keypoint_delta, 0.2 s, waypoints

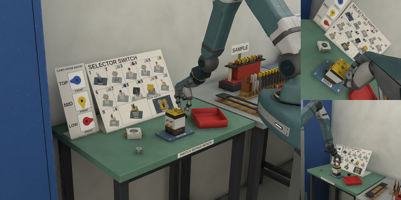R 135 629 1587, 0 100 0, -61 0 79, 18, tips 15 23 124, 16 68 125, 7 44 73. Base. Camera 757, 0 36 93, 100 0 0

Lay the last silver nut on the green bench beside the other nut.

R500500500497500504503500497t500503500i500496500m499500501 B500500500
